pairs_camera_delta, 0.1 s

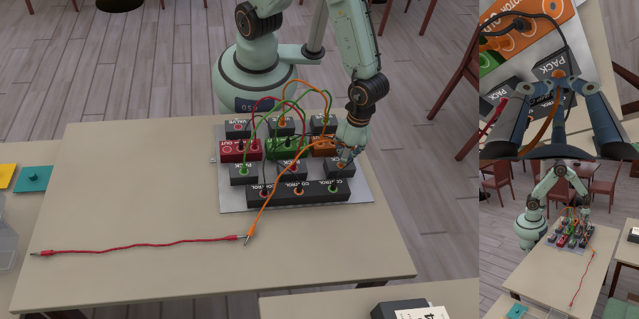R 313 -7 1059, -1 65 76, 59 61 -52, 2, tips 0 -9 146, 8 3 145, -9 4 145. Base. Camera 884, 1 -65 -76

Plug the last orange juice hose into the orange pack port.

position x=+1 y=+11 z=+13 rotation rx=+0.6 ry=-0.3 rz=+0.2 grip=+18 thumb thumb_x=+0 thumb_y=+23 thumb_z=-14 index index_x=-26 index_y=-14 index_z=-20 middle middle_x=+26 middle_y=-14 middle_z=-19 | base forward=+0 left=+0 turn_left=+0.0
